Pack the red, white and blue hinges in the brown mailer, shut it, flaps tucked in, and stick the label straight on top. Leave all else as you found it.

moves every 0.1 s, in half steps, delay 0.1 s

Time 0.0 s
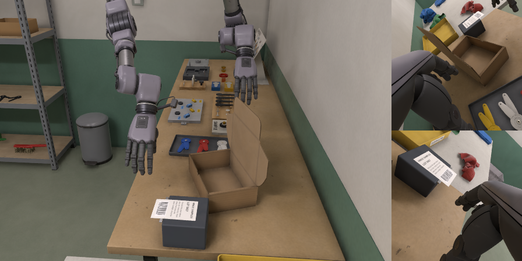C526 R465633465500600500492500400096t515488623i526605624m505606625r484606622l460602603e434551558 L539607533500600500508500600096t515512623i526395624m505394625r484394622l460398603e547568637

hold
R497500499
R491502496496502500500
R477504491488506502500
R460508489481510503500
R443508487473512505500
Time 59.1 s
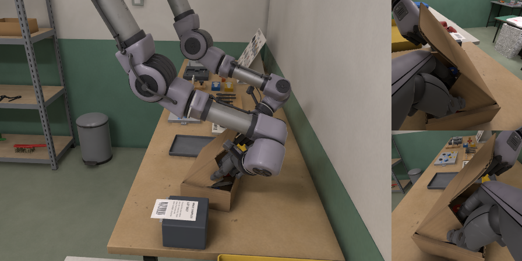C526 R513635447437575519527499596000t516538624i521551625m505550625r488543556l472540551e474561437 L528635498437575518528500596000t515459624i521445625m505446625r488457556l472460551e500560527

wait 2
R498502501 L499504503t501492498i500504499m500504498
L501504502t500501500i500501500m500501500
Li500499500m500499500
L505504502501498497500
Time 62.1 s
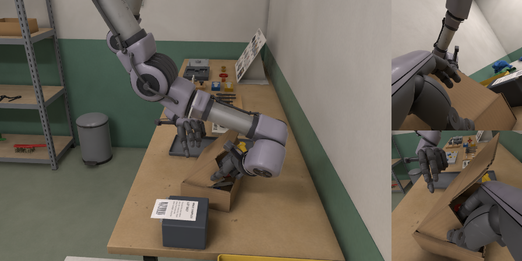C526 R513635447437575519528500596000t516538624i521551626m505550625r488543556l472540551e475560437 L496633483519562424469577555065t515493624i524413625m505413625r489460566l473462560e435563554

L518526491
L518512495
L512504498
hold
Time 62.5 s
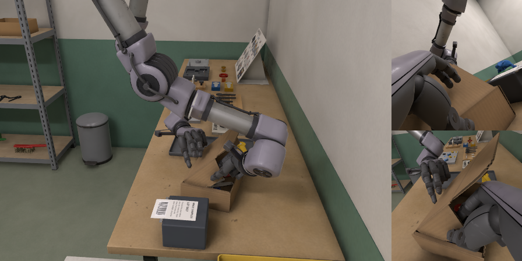C526 R513635447437575519528500596000t516538624i521551626m505550625r488543556l472540551e475560437 L498640478523559422469580552065t515493624i524413625m505413625r489460566l473462560e443565550

L500500500
hold
Rt500511496i500494498m500495497
Rt500504499i500498499m500498499 L500500500
R500502500t500499500i500501500m500501500 L503500501501500502500
R502502499
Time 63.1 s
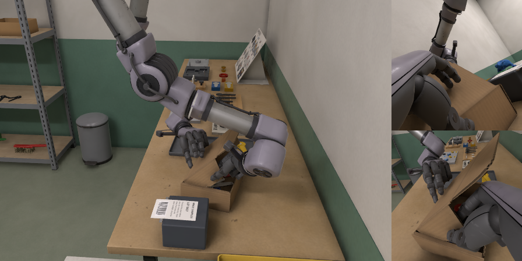C526 R513635447437575519528500596000t516538624i521552626m505551625r488543556l472540551e475560437 L498640478522559422469580552065t515493624i524413625m505413625r489460566l473462560e444566550

R505504497499500498500t500499500i500501500m500501500 L503500501501500502500
R518504491501502484500i500501500m500501500
R531506486502502470500t500497500i500503500m500503500
R535506481504504460500t500493500i501508500m500509500r500499503l500499502
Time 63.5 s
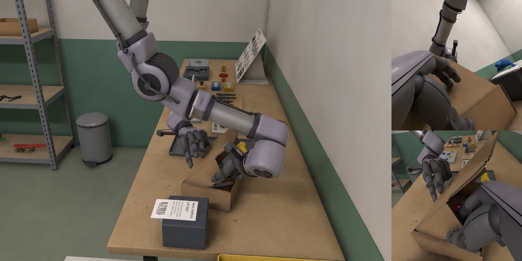C526 R515636446440578519528498596002t516536624i521553626m505552625r488543556l472540551e476560436 L499640478522560423468579552065t515493624i524413625m505413625r489460566l473462560e443566550

R535506481504504460500t500490500i501512500m500512500r500498506l500499504
R532504479504502460500t499489500i501513500m500513500r500498508l500499504
R527496474505502461500t499489500i501512500m500512500l500499505
R515478465505498461500t500489500i501511500m500512500r500500504l500499504 L502500499
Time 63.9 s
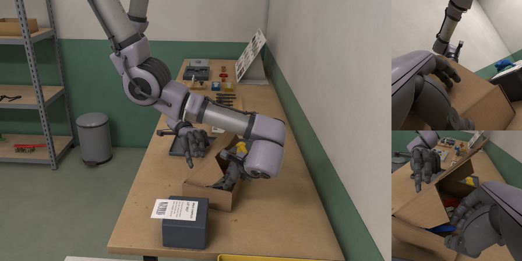C526 R523637443464590522528488595023t515527624i522565626m505564625r489541561l473539554e471562434 L499640478522560423468579552066t515493624i524413625m505412625r489460566l473462560e443566550

R500460453505496461500t500490500i501510500m500510500r500500503l500499504 Lm500502499
R493450447505494461500t500494500m500507500
R491448444505494461500t500498500
R496446450505492461500t500501500 Lm500501500
